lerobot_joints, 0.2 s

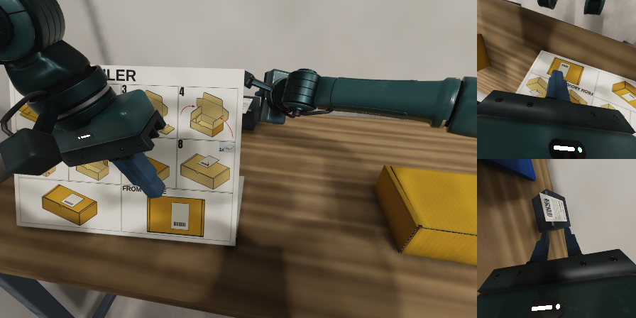R joints 102 23 -105 81 -134 38 -6, 697 -29 132, 84 32 -44, 49 -12 86, 30. L joints 118 54 -88 126 117 -81 70, 341 125 157, 10 -31 -95, 10 95 -30, 0. Torso joints 205. Base. Head 2 36. Camera 117 3 369, 81 3 -59, 4 -100 0
{"right_j1.pos": 102.5, "right_j2.pos": 22.6, "right_j3.pos": -104.6, "right_j4.pos": 80.7, "right_j5.pos": -133.8, "right_j6.pos": 38.2, "right_j7.pos": -6.1, "right_grip.pos": 27, "left_j1.pos": 118.1, "left_j2.pos": 54.0, "left_j3.pos": -88.2, "left_j4.pos": 126.1, "left_j5.pos": 116.9, "left_j6.pos": -80.7, "left_j7.pos": 70.2, "left_grip.pos": 0, "t1.pos": 205.2, "forward.pos": 0.0, "left.pos": 0.0, "turn_left.pos": 0.0, "pan.pos": 2.1, "tilt.pos": 36.0}

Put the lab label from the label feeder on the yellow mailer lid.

{"right_j1.pos": 101.6, "right_j2.pos": 21.7, "right_j3.pos": -104.5, "right_j4.pos": 79.5, "right_j5.pos": -135.2, "right_j6.pos": 37.6, "right_j7.pos": -5.6, "right_grip.pos": 27, "left_j1.pos": 118.1, "left_j2.pos": 54.0, "left_j3.pos": -88.2, "left_j4.pos": 126.1, "left_j5.pos": 116.9, "left_j6.pos": -80.7, "left_j7.pos": 70.1, "left_grip.pos": 0, "t1.pos": 205.1, "forward.pos": 0.0, "left.pos": -0.1, "turn_left.pos": 0.0, "pan.pos": 2.0, "tilt.pos": 36.1}
